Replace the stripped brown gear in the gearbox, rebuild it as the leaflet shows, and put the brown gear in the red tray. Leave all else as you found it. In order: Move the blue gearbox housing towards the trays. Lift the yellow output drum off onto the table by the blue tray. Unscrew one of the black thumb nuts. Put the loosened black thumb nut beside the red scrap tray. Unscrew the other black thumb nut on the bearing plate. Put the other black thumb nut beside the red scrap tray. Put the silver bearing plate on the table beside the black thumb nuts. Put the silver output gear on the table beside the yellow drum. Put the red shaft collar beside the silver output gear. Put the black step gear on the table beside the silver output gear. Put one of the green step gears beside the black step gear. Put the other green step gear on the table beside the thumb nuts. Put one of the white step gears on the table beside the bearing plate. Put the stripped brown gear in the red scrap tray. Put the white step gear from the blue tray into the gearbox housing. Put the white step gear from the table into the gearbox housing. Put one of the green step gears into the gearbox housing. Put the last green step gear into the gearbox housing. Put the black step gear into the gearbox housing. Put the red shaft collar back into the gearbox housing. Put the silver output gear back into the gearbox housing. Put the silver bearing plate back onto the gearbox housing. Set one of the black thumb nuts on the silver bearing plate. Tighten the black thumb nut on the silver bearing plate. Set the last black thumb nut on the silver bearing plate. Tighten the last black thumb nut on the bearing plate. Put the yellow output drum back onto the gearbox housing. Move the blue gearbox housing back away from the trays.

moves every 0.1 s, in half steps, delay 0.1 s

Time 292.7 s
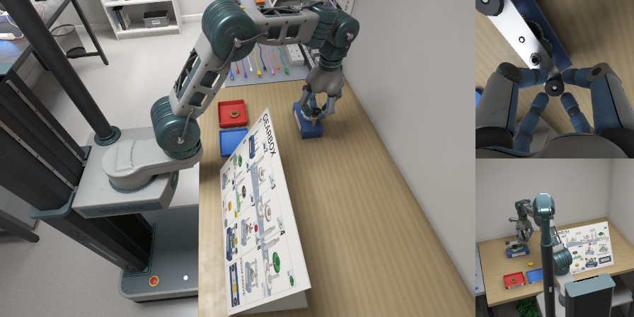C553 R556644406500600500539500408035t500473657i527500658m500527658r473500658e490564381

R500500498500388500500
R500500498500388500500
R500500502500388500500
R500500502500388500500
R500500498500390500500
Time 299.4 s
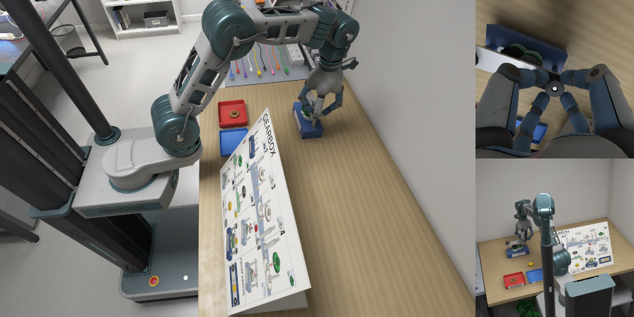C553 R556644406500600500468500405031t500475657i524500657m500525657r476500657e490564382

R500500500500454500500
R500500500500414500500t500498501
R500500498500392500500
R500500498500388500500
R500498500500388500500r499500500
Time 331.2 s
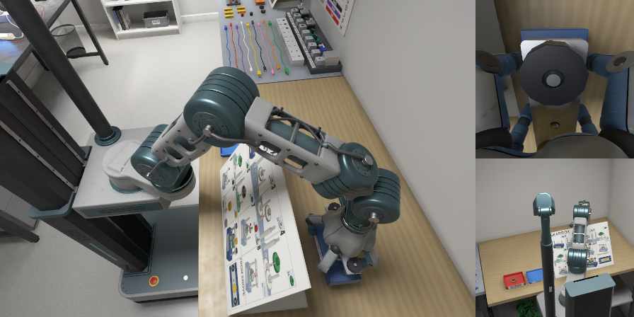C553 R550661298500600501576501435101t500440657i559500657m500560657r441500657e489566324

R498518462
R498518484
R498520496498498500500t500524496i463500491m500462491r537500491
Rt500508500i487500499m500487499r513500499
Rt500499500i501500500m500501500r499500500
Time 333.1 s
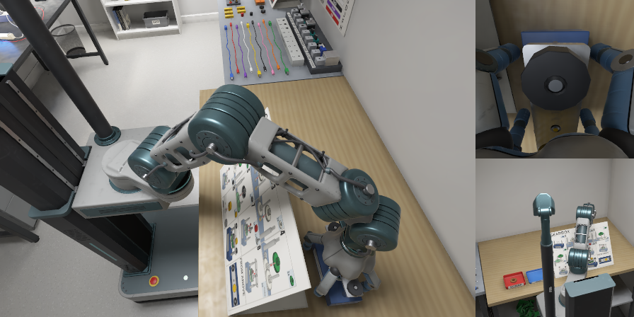C553 R550667291500600500577500436131t500425657i575500658m500575658r425500658e491571319

R500438500
R500430500
R500426500
R500426500
R500434500
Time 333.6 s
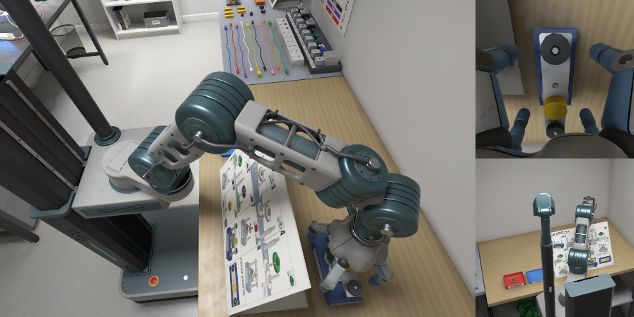C553 R550649291500600500577500436131t500425657i575500658m500575658r425500658e487566321

R500448500
R500472500
R500490500
hold
hold
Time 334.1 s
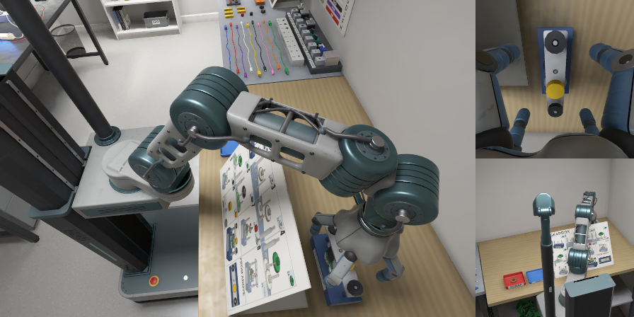C553 R550640291500600500577500436131t500425657i575500658m500575658r425500658e485565322

R500482504
R501462512
R502456536
R503462562
R506466584
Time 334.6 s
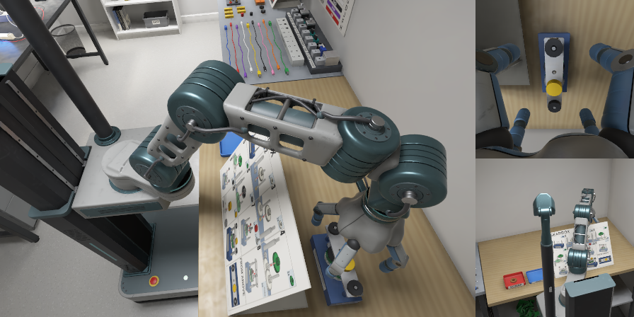C553 R550633295500600500577500436131t500425657i575500658m500575658r425500658e485563324

R505468594
R505470598
R505472594
R503478578
R503482558
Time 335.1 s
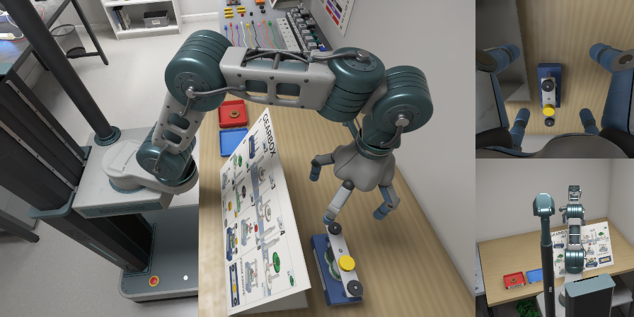C553 R552625320500600500577500436131t500425657i575500658m500575658r425500658e482558337

R501490530
hold
hold
hold
hold
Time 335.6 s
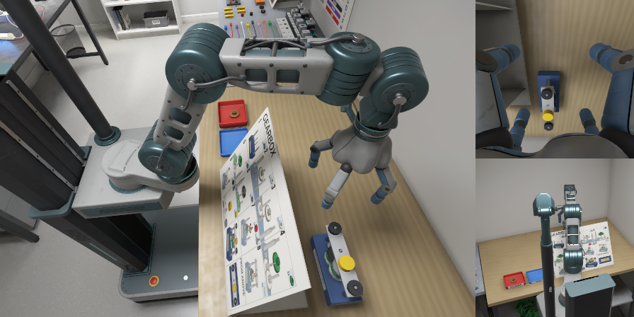C553 R552623326500600500577500436131t500425657i575500658m500575658r425500658e481558341

hold
hold
hold
hold
hold
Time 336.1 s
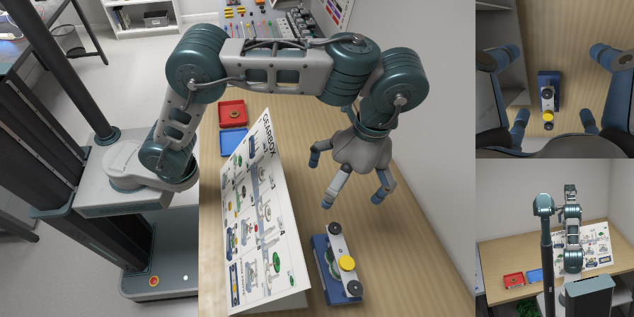C553 R552624325500600500577500436131t500425657i575500658m500575658r425500658e481558340

hold
hold
hold
hold
hold
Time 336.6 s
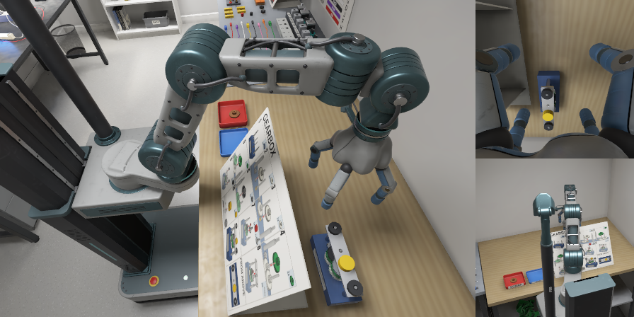C553 R552624325500600500577500436131t500425657i575500658m500575658r425500658e481558340

done
